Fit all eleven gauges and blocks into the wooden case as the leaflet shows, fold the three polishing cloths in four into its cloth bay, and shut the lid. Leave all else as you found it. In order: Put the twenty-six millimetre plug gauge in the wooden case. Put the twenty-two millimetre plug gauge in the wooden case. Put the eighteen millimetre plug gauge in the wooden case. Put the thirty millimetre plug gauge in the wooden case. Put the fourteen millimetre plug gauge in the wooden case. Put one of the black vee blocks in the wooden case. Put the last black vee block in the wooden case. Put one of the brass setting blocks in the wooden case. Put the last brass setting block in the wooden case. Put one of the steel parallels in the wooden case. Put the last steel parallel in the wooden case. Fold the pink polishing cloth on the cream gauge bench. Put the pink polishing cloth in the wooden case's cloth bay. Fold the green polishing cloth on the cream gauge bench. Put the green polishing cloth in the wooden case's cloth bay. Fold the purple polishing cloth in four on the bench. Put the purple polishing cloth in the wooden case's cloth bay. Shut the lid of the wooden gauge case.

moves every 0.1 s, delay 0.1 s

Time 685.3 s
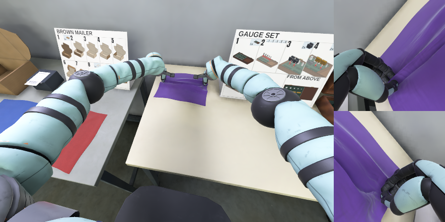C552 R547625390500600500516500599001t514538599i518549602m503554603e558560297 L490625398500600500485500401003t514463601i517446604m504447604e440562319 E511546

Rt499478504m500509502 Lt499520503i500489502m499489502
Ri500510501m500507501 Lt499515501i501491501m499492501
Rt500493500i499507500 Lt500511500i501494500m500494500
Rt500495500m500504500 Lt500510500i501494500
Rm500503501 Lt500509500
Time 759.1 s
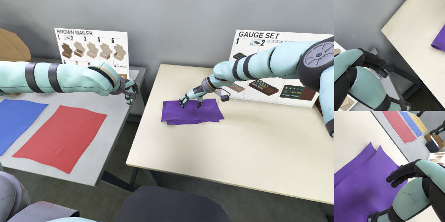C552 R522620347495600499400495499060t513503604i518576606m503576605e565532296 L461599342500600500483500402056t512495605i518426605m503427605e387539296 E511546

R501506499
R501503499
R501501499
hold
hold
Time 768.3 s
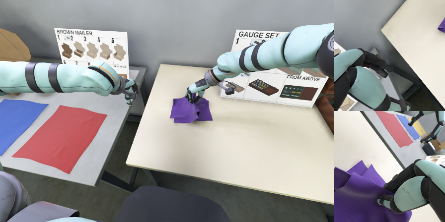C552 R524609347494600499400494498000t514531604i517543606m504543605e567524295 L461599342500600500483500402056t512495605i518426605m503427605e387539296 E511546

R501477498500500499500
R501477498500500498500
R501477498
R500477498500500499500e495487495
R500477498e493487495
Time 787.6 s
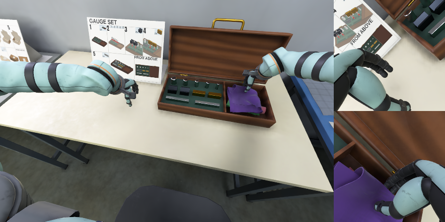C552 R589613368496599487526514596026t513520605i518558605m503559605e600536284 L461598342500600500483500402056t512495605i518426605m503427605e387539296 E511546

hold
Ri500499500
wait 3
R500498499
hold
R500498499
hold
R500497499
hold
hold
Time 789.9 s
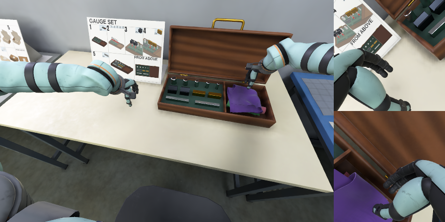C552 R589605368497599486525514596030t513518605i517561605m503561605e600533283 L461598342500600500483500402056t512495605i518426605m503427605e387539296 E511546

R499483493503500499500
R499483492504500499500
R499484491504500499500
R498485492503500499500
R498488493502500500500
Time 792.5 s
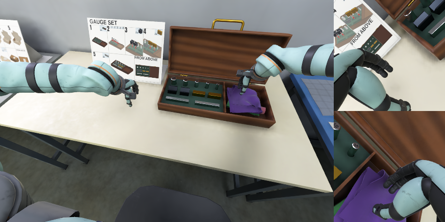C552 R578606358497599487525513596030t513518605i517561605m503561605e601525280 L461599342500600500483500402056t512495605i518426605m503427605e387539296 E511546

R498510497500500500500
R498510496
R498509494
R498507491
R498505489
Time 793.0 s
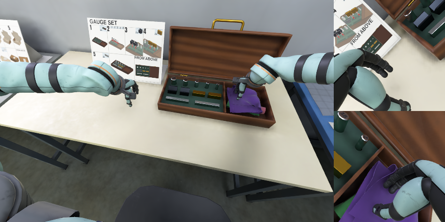C552 R576612357497599487525514596030t513518605i517561605m503561605e601528281 L461599342500600500483500402056t512495605i518426605m503427605e387539296 E511546

R498503488
R498501489
R498501490
R499500493
R500500495
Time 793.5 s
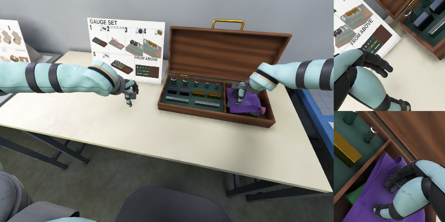C552 R575614351497599487525513596030t513518605i517561605m503561605e603527280 L461599342500600500483500402056t512495605i518426605m503427605e387539296 E511546

R500499497
hold
hold
R500500498
R500501498
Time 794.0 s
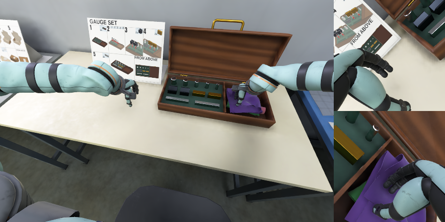C552 R575615350497599487525513596030t513518605i517561605m503561605e603527279 L461599342500600500483500402056t512495605i518426605m503427605e387539296 E511546

R500502497499500501500
R499502497
R499502495
R499501493
R499500492
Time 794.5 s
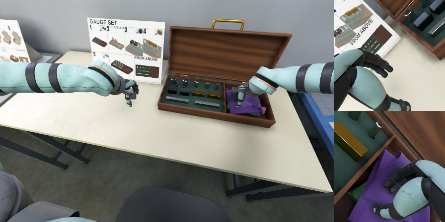C552 R575617349496599486525515596030t513518605i518561605m503561605e603528279 L461599342500600500483500402056t512495605i518426605m503427605e387539296 E511546

R499499492
R499499493
R499499495
R499499496
R500499497
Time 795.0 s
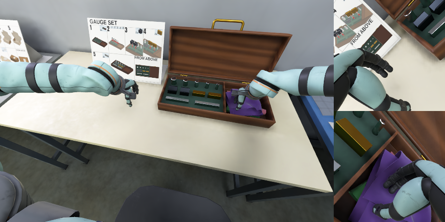C552 R574617346496599486525514596030t513518605i518561605m503561605e604527278 L461599342500600500483500402056t512495605i518426605m503427605e387539296 E511546

R500499498
R500499498
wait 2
R500492499 L503492501502500500500t500497500i500502500m500503500
R500485500501499500500 L506485502503500499500t500491500i500508500m500508500
R500478500 L510478504505501499500t500488500i500511500m500512500
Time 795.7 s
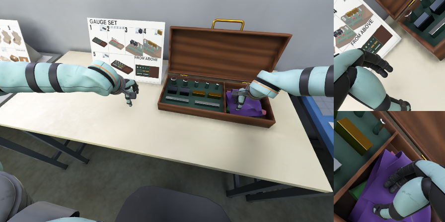C552 R574616346496599486525515596030t513518605i518561605m503561605e605527278 L461598343500600501483501402055t512495605i518427605m503427605e387539296 E511546

R500474497 L512472505506501499500t500488500i500511500m500512500
R498475492501500499500 L514468506507501499500t501500500i500502500m500501500
R495477485502499499500t500497500i500503500m500503500 L515467508508501499500t501492499i500506499m500503499
R492481477503499499500t500491500i500509500m500509500 L516468510508501498500t500499500i500503500m500503500
R490485472503499499500t500486500i500514500m500514500 L518469512509501498500t500496500i500505500m500505500
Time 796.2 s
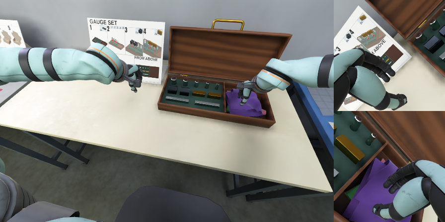C552 R573604343497599489524512596031t513518605i518561605m503561605e607519273 L468583347502599513481513403034t513484605i518437605m503437605e390535299 E511546

R490487469504498499500t500488500i500512500 L519472515510501498500t500497500m500501500
R490488468504498500500t500492500e506489485 L520475518509501498500t501483495i500511497m500505498
R489488469503499500500e505489486 L521475519509500498500t500497500i500502500m500501500
R489488470503499499500 L521476520510500498500t501491497i500507498m500505499
R491489473503498499500 L521476520510501498500t499507502i500495501m500499501
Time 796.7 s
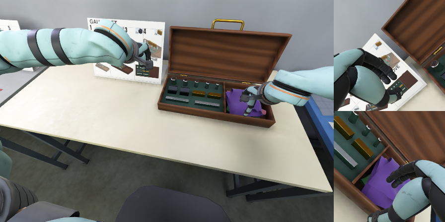C552 R567597327499600496522504598059t513504605i518575605m503575605e611512264 L479569357506596529481529406013t513472602i518447604m503444604e398533305 E511546

R492491477 L520477519509501498500i500496501
R494493483501499500500 L517479516508500498500t499507502
R496495489 L514483513507500498500
R498497494 L510487509506500499500
L507491505504500499500
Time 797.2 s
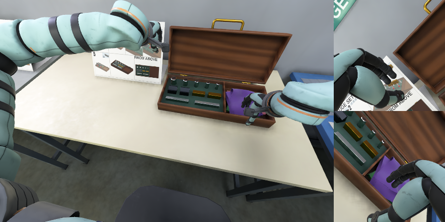C552 R564593317500600500519500598060t513503605i518575605m503575605e613510259 L489557367509590543481544412023t512478604i518443605m503443605e407533311 E511546

L503495502
hold
L499498499
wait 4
L499499499
hold
hold
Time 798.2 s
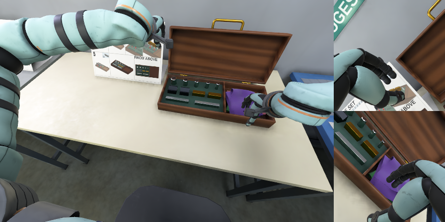C552 R564593316500600500519500598060t513503605i518575605m503575605e613510258 L491555369510588546482547414023t512479605i518443605m503443605e409533312 E511546

hold
B500497500
B500487500
R501499498501500500500 B501474500
B501462500
B502451499
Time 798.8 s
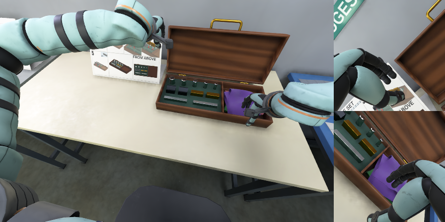C552 R565592316501600500519500598060t513503605i518575605m503575605e616510258 L491556369511588546482547413023t512479605i518443605m503443605e412533311 E512546

B502443499
R502499499 B502440499
B502439499
L496498499 B502442499
B501448500
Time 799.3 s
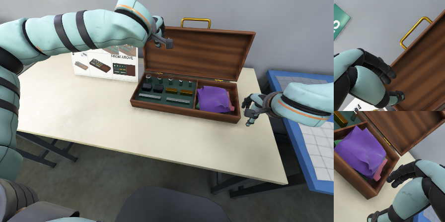C552 R563593316500600501519500598060t513503605i518575605m503575605e612510259 L490555369510588546481547414023t512479605i518443605m503443605e408533312 E511546

B501456500
B501467500
B501480499
hold
hold
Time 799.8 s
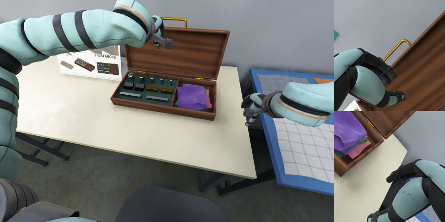C552 R563593317499600501519500598060t513503605i518575605m503575605e610510259 L490555370509588546481547414023t512479605i518443605m503443605e406533312 E511546

hold
hold
hold
hold
hold
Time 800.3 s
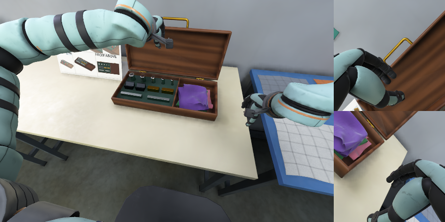C552 R564593316500600501519499598060t513503605i518575605m503575605e614510258 L491555369510588546482547414023t512479605i518443605m503443605e409533312 E512546

hold
hold
L499497504501500500500
L502494510
L504492515502500499500
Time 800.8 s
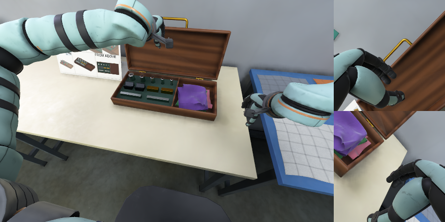C552 R564593316500600501519499598060t513503605i518575605m503575605e613510258 L491555370510588546482547414023t512479605i518443605m503443605e409533312 E511546

L504491519503500499500
L504491522504500499500
L504489525504500499500
L504489525504500499500
L505489525504500499500
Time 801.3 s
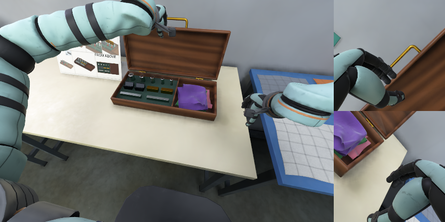C552 R564593316500600501519499598060t513503605i518575605m503575605e613510258 L493551382511586550482551416023t512479605i518443605m503443605e414534314 E511546

L505489525504500499500
L505489525505500499500
L505489525505500499500e517499505
L505489525504500499500e518496504
L504491525504500499500e518500504
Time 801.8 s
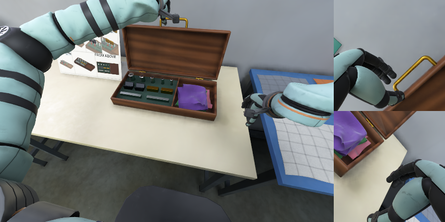C552 R564593316500600501519499598060t513503605i518575605m503575605e613510258 L496546397512582556483557420023t512479605i518443605m503443605e422534317 E511546

L504495524504500499500
L504502523
L504507522
L504509518
L503509514
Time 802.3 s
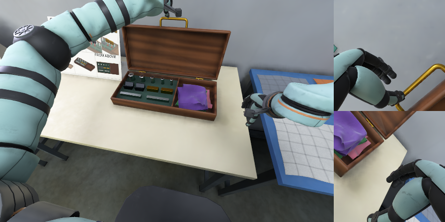C552 R564593316500600501519499598060t513503605i518575605m503575605e613510258 L498546411513579559483561422023t512479605i518443605m503443605e432535319 E511546

L502508509501500500500
L501505505
L500501502
L499499500
hold
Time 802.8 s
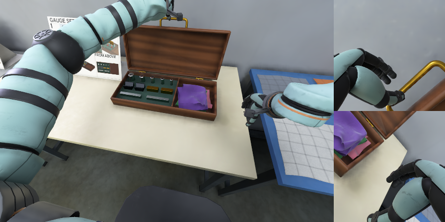C552 R564593316500600501519499598060t513503605i518575605m503575605e613510258 L500550416513579560483561423023t512479605i518443605m503443605e437538320 E511546

hold
L500501500
L500503501
L501504502
L501506504
L500507505
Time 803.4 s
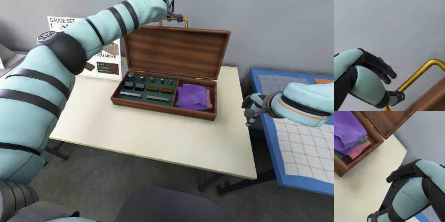C552 R564593316500600501519499598060t513503605i518575605m503575605e613510258 L500551418513579560483561423023t512479605i518443605m503443605e438539320 E511546

L500508505
L501507504
L501505503
L500503502
L499501501
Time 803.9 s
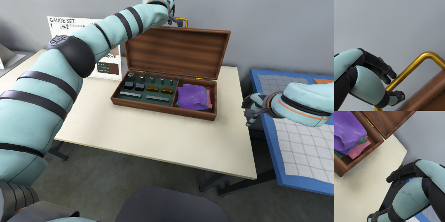C552 R564593316500600501519499598060t513503605i518575605m503575605e613510258 L501556421513579560483561423023t512479605i518443605m503443605e442541320 E511546

hold
hold
Lt500496500i500503500m500503500
L499499498t501495499i500503499m500501499
Lt501488497i500508498m500503499
Lt500499500i500501500m500501500
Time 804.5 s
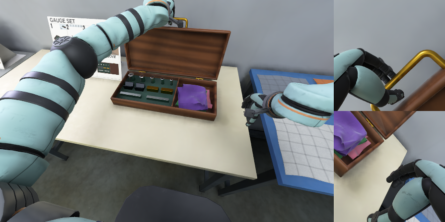C552 R564593316500600501519499598060t513503605i518575605m503575605e613510258 L501557422513579560483561423018t513475604i518445605m503444605e443541320 E511546

Lt500493498i500504499m500502500
Lt501489496i499507498m500504499
Lt500501501i500502501m500503501
L499499498t500507502i500500502m500503501
Lt500505502i500496502m500498501
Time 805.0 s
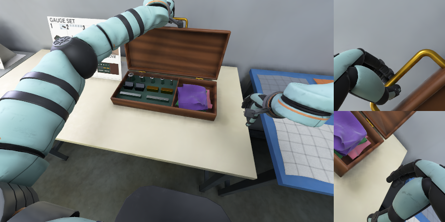C552 R564593316500600501519500598060t513503605i518575605m503575605e613510258 L501557422513579560483561423007t513469603i517451604m503448605e443542320 E511546

Lt501491498i500505498m500503499
Lt502481493i499511495m500506497
L499499498t499498500i500505500m500505500
Lt499506502i500500502m500503501
Li501494502m500502502
